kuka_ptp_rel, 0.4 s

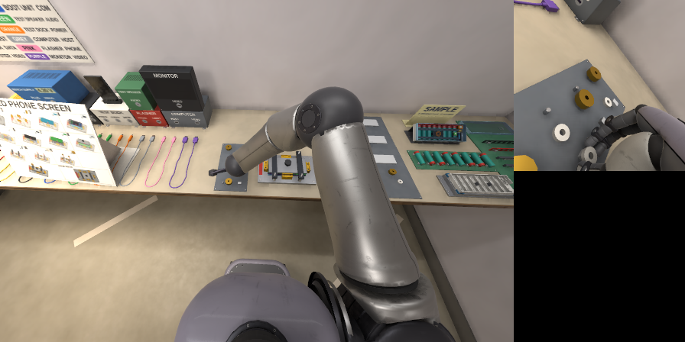R joints 119 -10 35 99 66 40 -55, 490 84 16, 0 0 -100, 100 0 0, 14, tips 13 24 105, 20 51 105, 6 51 105, -8 34 56. Torso joints 764. Base. Head 2 58. Camera 120 2 598, 53 2 -85, 4 -100 0

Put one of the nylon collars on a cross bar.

PTP_REL {A1 2.11, A2 0.69, A3 0.79, A4 1.17, A5 1.85, A6 -0.08, A7 -1.49}
GRIP(0.0)
SET_thumb({thumb_x 1.0, thumb_y 10.9, thumb_z -1.8})
SET_index({index_x -0.5, index_y -5.1, index_z -0.9})
SET_middle({middle_x 0.0, middle_y -0.4, middle_z -0.7})
SET_ring({ring_x 0.0, ring_y 0.0, ring_z -3.1})
